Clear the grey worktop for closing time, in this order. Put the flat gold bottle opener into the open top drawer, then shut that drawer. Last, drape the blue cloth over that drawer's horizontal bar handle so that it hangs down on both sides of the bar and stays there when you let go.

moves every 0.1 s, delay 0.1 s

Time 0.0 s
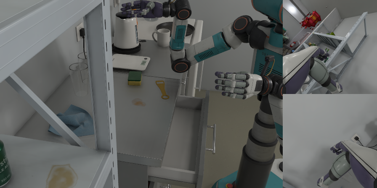C531 R489592569424503435435499576093t515490622i521603619m504605623r487605619l472601598e549668609 L559609457403496524521537591093t515510622i521397619m504395623r487394619l472399598e648694473

hold
Rm500499500
Ri498500500m500485501r500493502l500498501
Ri496500500m500461494r500464501l501481507
Ri495500500m501442477r501442485l504457503
Rm502447465r503438464l509439482
Rm502469470r504460461l509450468
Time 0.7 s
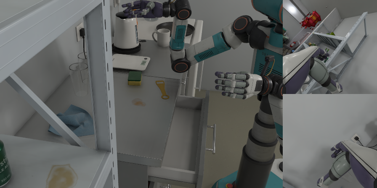C531 R489592569424503435435499576075t515490622i517603619m505557612r487560616l473572605e549668609 L559609457403496524521537591093t515510622i521397619m504395623r487394619l472399598e648694473

Ri499500500m501488483r503482471l507473470
Rm501497493l503492483
Rr500498494
R502502500502499499500t500504500i500497501l501499497
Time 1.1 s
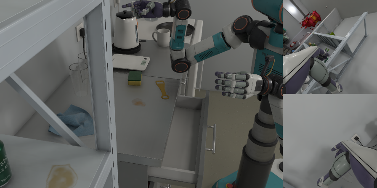C531 R489592569424503435435499576065t515490622i516603619m506537588r491531580l481533573e549668609 L559609457403496524521537591093t515510622i521397619m504395623r487394619l472399598e648694473

R503505501504498499500t500508500i500494502r500500498
R505510502507496498500t500510500i499491503
R508515503510494496500t500511500i499490503 L501499501
R510518503513494495500t500510496i499489497
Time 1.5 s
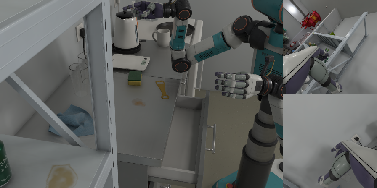C531 R491596570428511432431495572053t515499622i515596621m506537587r491531578l481532571e551669614 L559609457403496524521537591093t515510622i521397619m504395623r487394619l472399598e648694473

R510519502514493495500t500512489i500489491
R510520502514492494500t500510487i501489485
R510521503514492494500t501509488i502490486
R510520503514493495500t501508492i502490491e509497522
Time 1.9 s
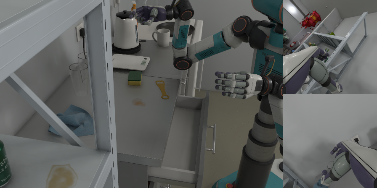C531 R496605570437532429423487562031t515513611i515582611m506537587r491531578l481532571e555670622 L559609458403496524521537591093t515510622i521397619m504395623r487394619l472399598e648694473

R510520502515493494500t501505496i501497496
R510521502515492494500t500505497i500497499
R510521502514492495500t500504498i500497500
R510520502514493494500t500503499i500496499r500500499l501500499
